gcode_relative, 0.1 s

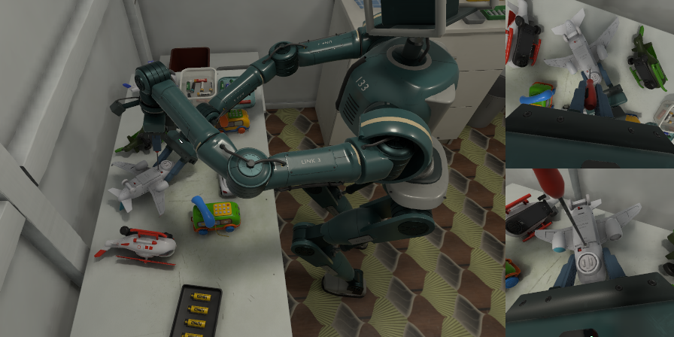R 623 230 792, 47 70 -54, 86 -51 8, 46. L 608 235 926, 15 6 -99, 34 -94 -1, 17. Base. Camera 216 783 1614, 15 -60 -79, -97 -24 0

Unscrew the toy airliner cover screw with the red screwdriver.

T1 G91 G1 X0.0 Y0.0 Z0.0 A0.0 B0.0 C0.0 S36.8
T2 G91 G1 X0.7 Y-1.0 Z0.0 A-1.9 B-0.6 C12.2 S8.3
